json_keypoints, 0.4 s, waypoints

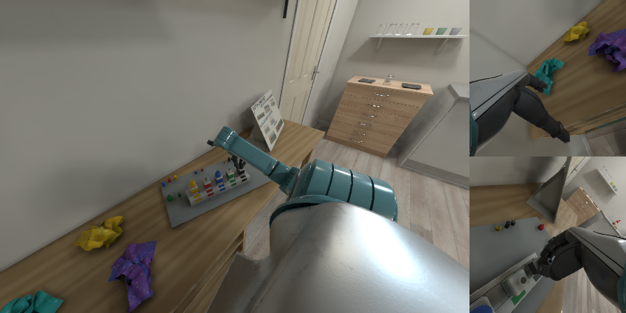R 372 -572 885, 0 0 -100, -16 -99 0, 18, tips 15 30 124, 24 60 125, 6 66 126. L 374 179 914, -6 0 -100, -100 0 6, 96, tips 15 12 123, 21 -106 124, 4 -106 125. Base. Head -60 38. Camera 114 -75 1369, 39 -68 -61, -87 -50 0
{"right": {"points": [372.0, -572.8, 1005.5, 375.0, -553.7, 885.5, 368.8, -591.3, 885.4], "thumb": [14.7, 30.1, 123.9], "index": [23.7, 60.5, 124.5], "middle": [6.1, 66.0, 125.9]}, "left": {"points": [381.1, 178.9, 1033.8, 315.8, 179.1, 917.6, 431.6, 179.0, 910.4], "thumb": [15.1, 12.0, 123.1], "index": [21.2, -105.7, 124.2], "middle": [4.1, -106.2, 125.3]}, "base": [0.0, 0.0, 0.000], "head": [-1.048, 0.662]}

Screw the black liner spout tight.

{"right": {"points": [371.6, -572.8, 1004.1, 375.0, -549.6, 884.2, 367.5, -594.8, 884.0], "thumb": [13.5, 25.4, 124.0], "index": [23.6, 66.4, 125.0], "middle": [6.1, 70.9, 126.0]}, "left": {"points": [381.1, 178.7, 1033.8, 315.9, 178.8, 917.6, 431.6, 178.7, 910.5]}, "base": [-0.1, -0.2, 0.000]}
